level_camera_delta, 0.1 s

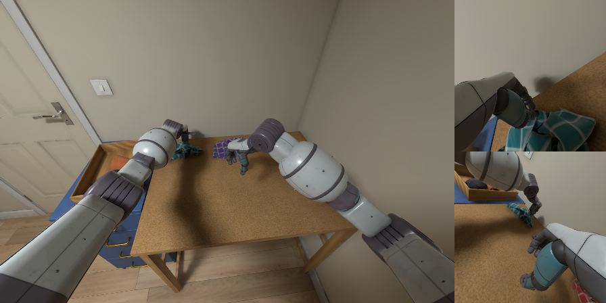R 43 534 514, 1 100 0, -57 0 82, 56, tips 21 20 153, 30 96 155, 6 96 155. L -264 664 856, -3 98 19, 11 19 -98, 0, tips 23 -51 151, 29 -70 154, 6 -69 153. Base. Head -6 41. Camera 1507, 0 66 75, 100 0 0

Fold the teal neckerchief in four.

R500500500500500500501t500500500i500500500m500500500 L501483494503500501500t501481492i500517493m500504498 B500500500
